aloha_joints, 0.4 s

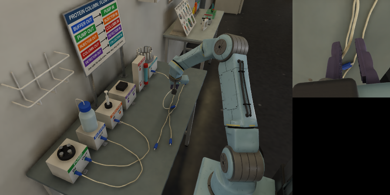R joints 68 43 28 97 -52 37 36, 445 -460 83, 17 -26 -95, -87 -49 -2, 20. Torso joints 528. Base. Camera 192 492 821, 31 -70 -64, -92 -39 -2
[1.183, 0.752, 0.487, 1.688, -0.901, 0.646, 0.626, 0.27, 0.528, 0.000, 0.000, 0.000]

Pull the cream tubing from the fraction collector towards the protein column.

[1.222, 0.694, 0.555, 1.875, -0.985, 0.472, 0.461, 0.27, 0.528, 0.000, 0.000, 0.000]
